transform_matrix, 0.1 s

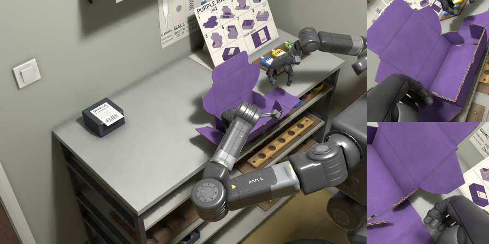R 476 -190 1003, -13 -5 -99, 91 38 -14, 45, tips 15 17 125, 21 77 126, 4 77 126, -13 77 122, -27 81 110. L 400 148 1013, 9 0 -100, -81 57 -7, 32, tips 15 -24 124, 21 -71 125, 4 -72 125, -12 -71 121, -27 -74 109. Base. Camera -369 1063 2177, 55 -48 -68, -68 -74 -3
right matrix: -0.388 0.912 -0.134 0.476 0.922 0.385 -0.049 -0.190 0.007 -0.142 -0.990 1.003; gripper: 0.045; thumb: 0.015 0.017 0.125; index: 0.021 0.077 0.126; middle: 0.004 0.077 0.126; ring: -0.013 0.077 0.122; little: -0.027 0.081 0.110
left matrix: -0.572 -0.815 0.092 0.400 -0.818 0.575 0.001 0.148 -0.054 -0.075 -0.996 1.013; gripper: 0.032; thumb: 0.015 -0.024 0.124; index: 0.021 -0.071 0.125; middle: 0.004 -0.072 0.125; ring: -0.012 -0.071 0.121; little: -0.027 -0.074 0.109
base: 0.000 0.000 0.000

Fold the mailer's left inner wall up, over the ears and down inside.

right matrix: -0.542 0.835 -0.091 0.468 0.840 0.540 -0.047 -0.178 0.010 -0.102 -0.995 1.011; gripper: 0.036; thumb: 0.015 0.022 0.124; index: 0.021 0.073 0.125; middle: 0.004 0.075 0.125; ring: -0.013 0.075 0.122; little: -0.028 0.078 0.109
left matrix: -0.565 -0.820 0.091 0.398 -0.822 0.569 0.020 0.121 -0.068 -0.064 -0.996 0.996; gripper: 0.033; thumb: 0.015 -0.022 0.125; ring: -0.012 -0.072 0.121
